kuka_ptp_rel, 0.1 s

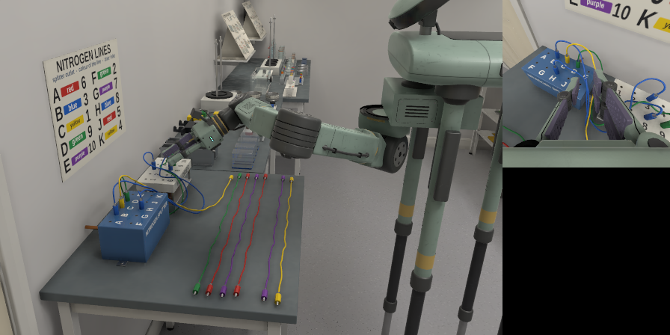R joints -55 109 87 125 -49 -89 75, 799 26 966, 77 36 -52, 47 -88 8, 22. Torso joints 597. Base. Camera 417 1201 1443, 12 -92 -38, -99 -14 1

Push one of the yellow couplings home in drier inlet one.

PTP_REL {A1 4.57, A2 0.02, A3 -0.21, A4 -3.74, A5 -5.59, A6 -3.91, A7 -2.55}
